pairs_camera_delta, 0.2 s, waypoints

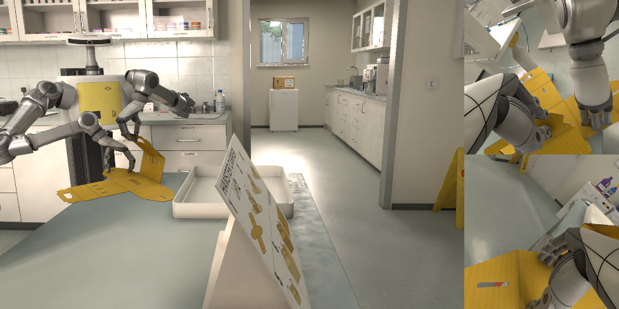R -475 61 1540, 1 98 18, 99 -3 10, 69, tips 12 8 134, 25 94 136, 7 93 135, -11 94 131. L -392 -64 1432, 14 91 38, 76 -34 55, 0, tips 16 -36 132, 24 -48 134, 4 -49 133, -11 -50 131. Base. Camera 1236, -2 -97 -22

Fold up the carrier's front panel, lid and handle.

R: position x=+0 y=+7 z=+2 rotation rx=-0.3 ry=-0.3 rz=+1.5 grip=+1 thumb thumb_x=+0 thumb_y=+0 thumb_z=+0 index index_x=+0 index_y=+1 index_z=+0 middle middle_x=+0 middle_y=+0 middle_z=+0 ring ring_x=+0 ring_y=+0 ring_z=+0 | L: position x=-24 y=+30 z=-13 rotation rx=-2.7 ry=-0.8 rz=+3.5 thumb thumb_x=+3 thumb_y=-34 thumb_z=-15 index index_x=-7 index_y=+23 index_z=-14 middle middle_x=+1 middle_y=+11 middle_z=-5 ring ring_x=+0 ring_y=-1 ring_z=+0 | base forward=+0 left=+0 turn_left=+0.0
